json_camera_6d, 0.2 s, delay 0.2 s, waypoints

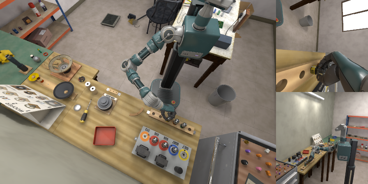R 210 177 840, 22 88 42, 94 -31 15, 21, tips 15 27 124, 24 63 126, 6 63 125, -10 40 62, -21 39 56. Base. Camera 891, 1 -44 -90
{"arm": {"position": [0.210, 0.177, 0.840], "rotation": [-0.262, -0.359, 0.896, 0.940, -0.306, 0.152], "gripper": 0.021, "thumb": [0.015, 0.027, 0.124], "index": [0.024, 0.063, 0.126], "middle": [0.006, 0.063, 0.125], "ring": [-0.010, 0.040, 0.062], "little": [-0.021, 0.039, 0.056]}, "base": [0.000, 0.000, 0.000]}

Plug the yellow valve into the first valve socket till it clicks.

{"arm": {"position": [0.210, 0.170, 0.824], "rotation": [-0.268, -0.359, 0.894, 0.938, -0.311, 0.156], "gripper": 0.006, "thumb": [0.017, 0.041, 0.121], "index": [0.023, 0.055, 0.124], "middle": [0.006, 0.057, 0.123], "ring": [-0.010, 0.041, 0.058], "little": [-0.021, 0.040, 0.053]}, "base": [-0.001, -0.001, 0.000]}
